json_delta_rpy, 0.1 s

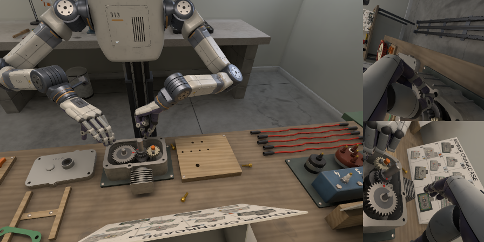R 517 -117 168, 33 8 -94, 46 85 24, 96, tips 15 -12 123, 21 106 124, 4 106 125, -13 107 122, -28 104 102. L 446 32 108, 32 -19 -93, 50 86 0, 0, tips 15 -37 124, 16 -56 126, 7 -45 63, -10 -42 56, -22 -42 51. Base. Camera 991 64 604, -76 14 -63, 16 99 3

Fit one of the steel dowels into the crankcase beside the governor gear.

{"left": {"position": {"x": 0.5, "y": -0.3, "z": -2.7}}}
